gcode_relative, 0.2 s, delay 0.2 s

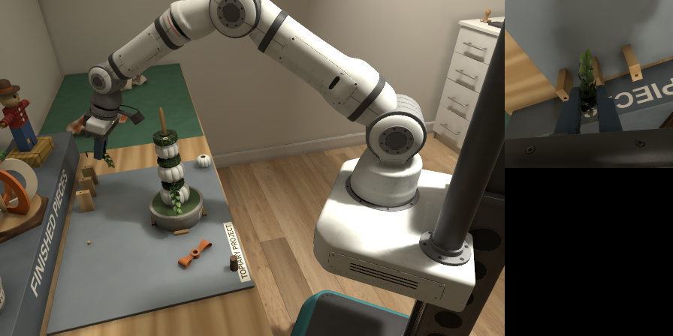R 784 136 151, 31 12 -94, -35 94 0, 15. Base. Camera 41 760 668, 35 -76 -55, -91 -41 -2

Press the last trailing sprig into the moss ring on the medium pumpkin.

G91 G1 X-39.6 Y20.0 Z18.7 A-0.2 B0.6 C-9.8 S13.1
